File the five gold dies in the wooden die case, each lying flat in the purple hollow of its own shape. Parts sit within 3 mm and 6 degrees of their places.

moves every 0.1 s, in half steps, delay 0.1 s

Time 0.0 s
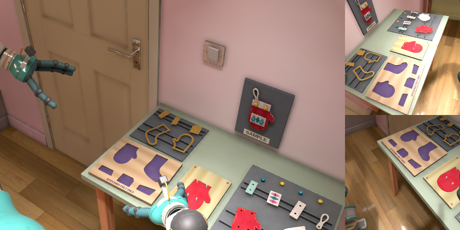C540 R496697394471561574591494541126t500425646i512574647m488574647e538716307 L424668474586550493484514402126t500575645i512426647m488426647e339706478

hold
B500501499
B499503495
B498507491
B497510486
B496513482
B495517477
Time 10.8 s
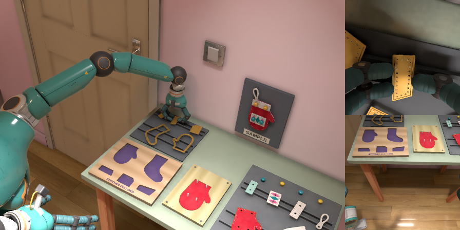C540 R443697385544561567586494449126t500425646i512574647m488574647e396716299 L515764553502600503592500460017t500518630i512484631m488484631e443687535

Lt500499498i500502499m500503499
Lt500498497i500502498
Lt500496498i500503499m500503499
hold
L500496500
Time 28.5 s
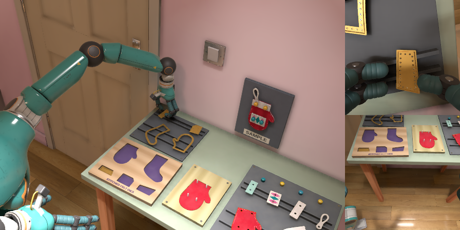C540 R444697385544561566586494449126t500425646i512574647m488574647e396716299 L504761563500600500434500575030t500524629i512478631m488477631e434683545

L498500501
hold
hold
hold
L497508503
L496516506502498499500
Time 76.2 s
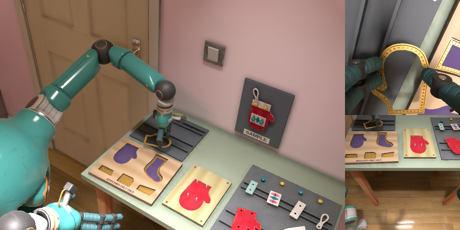C540 R458697387545561566585494448126t500425646i512574647m488574647e409716302 L499755512499600503463502407045t500531645i512469646m488469646e440687558

L453498477499566498500
L453500479500568500500
L454500477500568500500
L454500477500568500500e484504509
L453500479500568500500
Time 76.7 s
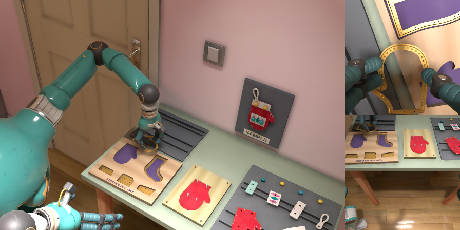C540 R458697387545561566585494448126t500425646i512574647m488574647e409716302 L486755506501600502414502449045t500531645i512469646m488469646e435691562

L453502479501568502500
L454502477498568501500
L453506477498568501500
L455508478500568500500
L461510480500568500500
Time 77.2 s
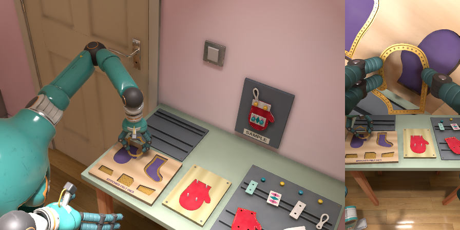C540 R458697387545561566585494448126t500425646i512574647m488574647e409716302 L473756500502600501401502512045t500531645i512469646m488469646e432693564

L467510484500566500500
L478510490498554501500
L489508494499538503500
L494504496501520502500
L497502499500506500500
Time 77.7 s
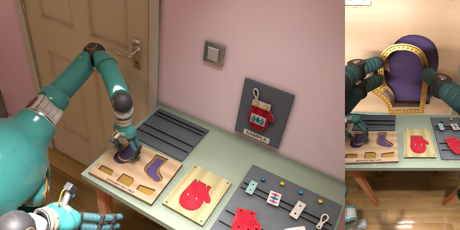C540 R458697387545561566585494448126t500425646i512574647m488574647e409716302 L466759497501600499418501557045t500531645i512469646m488469646e432694564

L500500500
hold
L500500500
L494502501
L487506501
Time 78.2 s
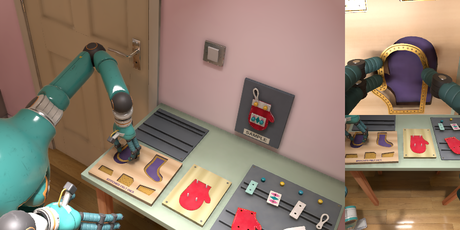C540 R458697386545561566585494448126t500425646i512574647m488574647e409716302 L466759497501600499419501558045t500531645i512469646m488469646e431695565

L486508502
L486508502
L492508501
L498508501
hold
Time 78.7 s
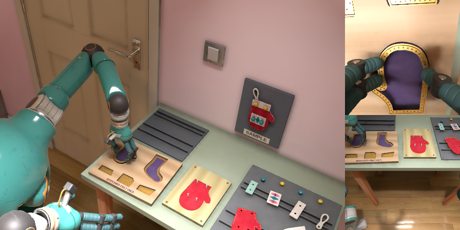C540 R458697387545561566585494448126t500425646i512574647m488574647e409716302 L463761497501600499418501558045t500531645i512469646m488469646e430696565

L500502500
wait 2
Lt500490498m500508499
Lt500494499i500505499m500505499
Lt500501500i500499500m500499500
Lt500506500i500495500m500495500
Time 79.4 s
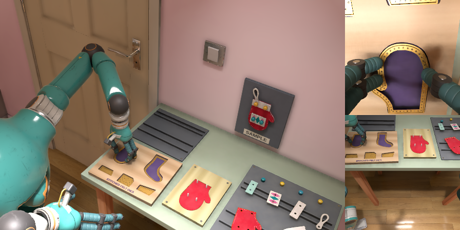C540 R458697387545561566585494448126t500425646i512574647m488574647e409716302 L463762497501600499418501558045t500531645i512469646m488469646e430696565

Lt500507500i500494500m500494500
hold
hold
Li500499500
hold
hold
